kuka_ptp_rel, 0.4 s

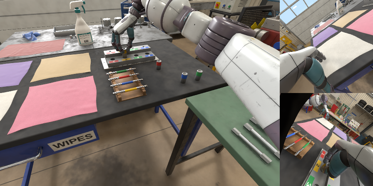R joints 127 23 -75 42 115 -91 -74, 946 -150 943, 0 0 -100, -10 100 0, 13, tips 22 40 153, 30 71 154, 5 76 154. L joints 34 60 32 117 64 -90 9, 598 579 891, 0 0 -100, -100 0 0, 119, tips 21 13 152, 30 -130 154, 6 -130 154. Torso joints 276. Base. Head -17 41. Camera 260 -25 1233, 72 -22 -66, -30 -96 0

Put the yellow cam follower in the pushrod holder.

R: PTP_REL {A1 -0.70, A2 0.10, A3 0.17, A4 0.24, A5 -0.33, A6 0.45, A7 -0.24}
R: GRIP(0.0)
